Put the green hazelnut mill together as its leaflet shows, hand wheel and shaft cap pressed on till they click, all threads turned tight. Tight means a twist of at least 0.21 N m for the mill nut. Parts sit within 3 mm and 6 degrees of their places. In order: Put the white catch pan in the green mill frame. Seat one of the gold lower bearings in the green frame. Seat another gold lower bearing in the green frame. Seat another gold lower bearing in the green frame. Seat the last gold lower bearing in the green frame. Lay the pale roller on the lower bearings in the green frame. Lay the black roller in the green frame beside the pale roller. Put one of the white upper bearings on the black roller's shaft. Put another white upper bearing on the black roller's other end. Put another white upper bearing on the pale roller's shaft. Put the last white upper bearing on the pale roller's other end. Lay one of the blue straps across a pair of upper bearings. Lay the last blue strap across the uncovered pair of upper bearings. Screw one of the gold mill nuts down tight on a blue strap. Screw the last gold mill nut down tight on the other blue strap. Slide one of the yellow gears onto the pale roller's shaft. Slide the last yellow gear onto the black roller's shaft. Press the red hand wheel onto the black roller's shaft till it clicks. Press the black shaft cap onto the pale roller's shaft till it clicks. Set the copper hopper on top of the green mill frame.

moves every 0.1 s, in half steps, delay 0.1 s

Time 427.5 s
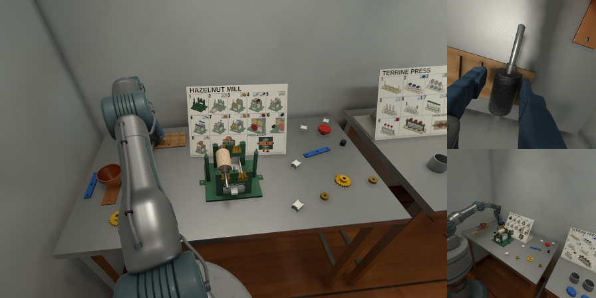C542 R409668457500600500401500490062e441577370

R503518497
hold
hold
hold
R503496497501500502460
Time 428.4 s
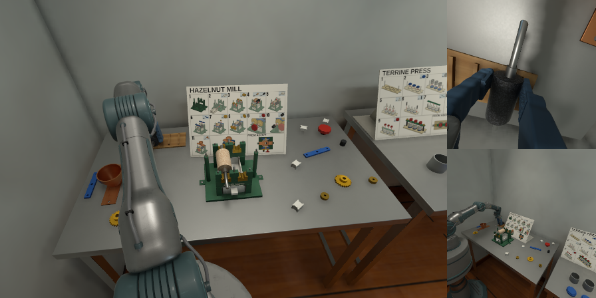C542 R410672457500600501401500490051e441579371

R502498496500500500490
R502498496500500500490
hold
hold
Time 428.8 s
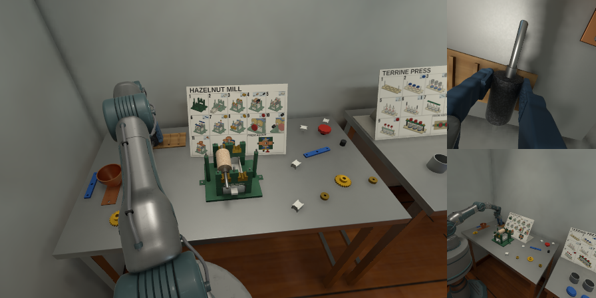C542 R410672457500600501401500490051e441579371

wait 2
R506468495
R512440489500500503500
R531412484501500507500
R550402469501500510500
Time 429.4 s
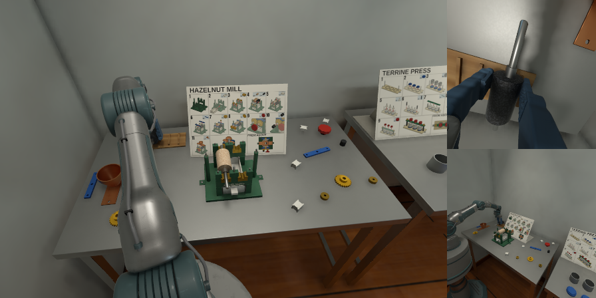C542 R411666456498600500401498490051e442575370

R565406459501500513500
R575414452501500513500
R580422451499500514500
R580422451499500514500
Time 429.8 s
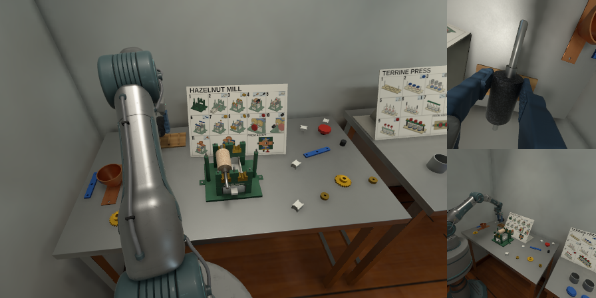C542 R424649447488599500401488489051e452551363

R578422450499500514500
R580422448499500514500
R583428449498500515500
R584436447498500515500
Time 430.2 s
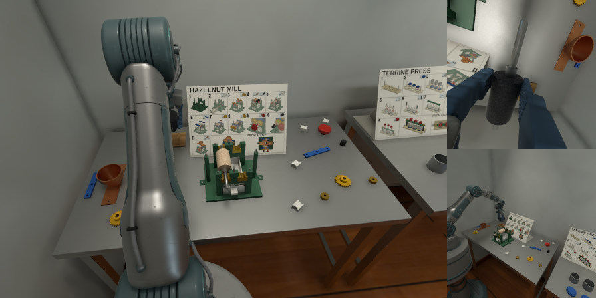C542 R443632436475597498404475490051e468531350

R587448445498500515500
R592460441499500517500
R596478440497500518500
R596492440497500518500
